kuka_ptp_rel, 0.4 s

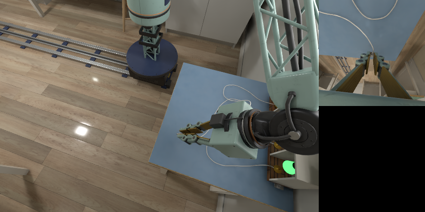R joints 54 73 51 -25 80 -41, 463 -843 71, -54 3 -84, -6 -100 1, 11. Torso joints 159. Base. Camera 431 -1031 629, -15 43 -89, 95 32 0

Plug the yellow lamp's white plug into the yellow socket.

PTP_REL {A1 1.07, A2 -7.70, A3 13.22, A4 10.11, A5 -17.11, A6 -4.17}
GRIP(0.0)
